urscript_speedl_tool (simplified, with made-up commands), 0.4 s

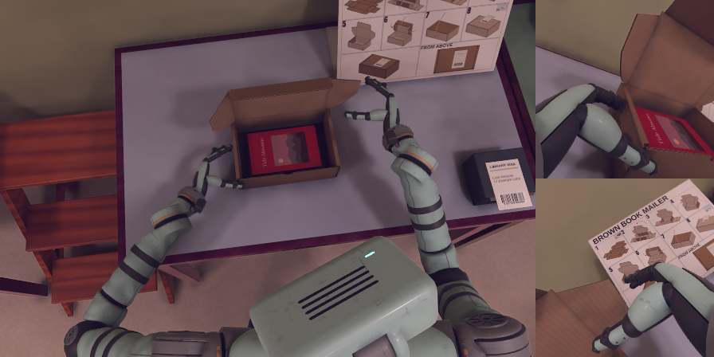R 176 914 486, -82 24 51, 53 1 85, 81, tips 13 -10 103, 18 88 105, 4 89 105. L -111 1013 360, 89 34 30, 32 0 -95, 81, tips 13 11 103, 18 -89 104, 4 -90 105. Base. Camera 1084, -3 95 31, 100 3 0

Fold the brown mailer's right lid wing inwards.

right: speedl(in_tool([0.004, -0.072, 0.039, -0.12, 0.00, 0.02]), a=5)
right: rq_move(0)
right: set_thumb([0.000, 0.000, 0.000])
right: set_index([0.000, 0.000, 0.000])
right: set_middle([0.000, 0.000, 0.000])
left: speedl(in_tool([-0.001, 0.000, 0.001, 0.00, 0.00, 0.00]), a=5)
left: rq_move(2)
left: set_thumb([0.000, 0.000, 0.000])
left: set_index([0.000, 0.000, 0.000])
left: set_middle([0.000, 0.000, 0.000])
set_base([0.000, 0.000, 0.000])
